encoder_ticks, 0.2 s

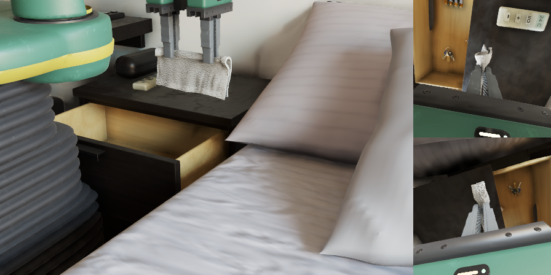R joints 15 34 9 111 -9 35 -85, 469 -251 277, 1 1 -100, -100 9 -1, 9. L joints -19 56 34 76 -34 58 -36, 476 -141 277, 1 0 -100, 100 -8 1, 7. Torso joints 494. Base. Camera -611 -856 570, 81 46 -37, 49 -87 -1
2221,2434,2156,3311,1950,2450,1079,9,1831,2690,2435,2908,1666,2703,1641,7,494,0,0,2048

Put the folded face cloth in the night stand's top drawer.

2219,2441,2155,3301,1949,2455,1080,5,1832,2698,2435,2897,1667,2708,1634,5,494,-33,0,2048
